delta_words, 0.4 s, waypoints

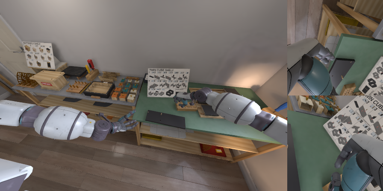R 310 661 552, -3 100 5, -56 -6 82, 4, tips 24 41 133, 26 76 136, 9 54 92. L -67 610 384, 79 0 62, 0 -100 0, 119, tips 22 13 152, 30 -129 154, 5 -130 154. Base. Camera 754, 0 71 71, 100 0 0

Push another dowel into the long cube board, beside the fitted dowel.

R right 29 down 24 away 12 ccw 1 open 1t500500500i500500500m500500500 L right 0t500500500i500499500m500500500 B500500500
